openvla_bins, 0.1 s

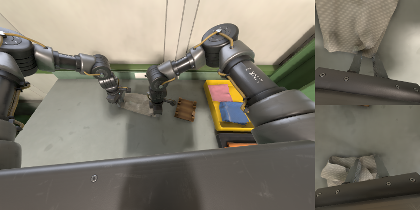R 0 47 664, 0 53 85, 4 85 -53, 36. L -244 -13 696, 0 53 85, -25 82 -51, 27. Base. Head -5 58. Camera 605, 0 -53 -85

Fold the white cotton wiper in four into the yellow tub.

128 129 129 128 128 128 82 128 129 130 128 128 128 63 128 128 128 128 128
